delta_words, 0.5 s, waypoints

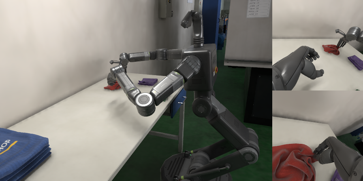R -149 541 1881, -1 100 5, -27 -5 96, 0, tips 16 39 124, 22 51 126, 5 50 125, -13 47 121, -27 49 110. L -133 444 1478, 38 64 67, 87 0 -49, 46, tips 15 -16 124, 21 -77 125, 4 -78 125, -13 -78 122, -28 -80 109. Base. Camera 1405, -1 33 94, 100 3 0

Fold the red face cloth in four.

R right 3 up 49 near 18 tipaway 3 ccw 5 tipright 1t505540477i496476488m500489494r500500500l499501500 L right 1 up 1 away 2 tipaway 2 ccw 5 tipright 1 close 1t500499500i500501500m500501500r500500500l500500500 B500500500
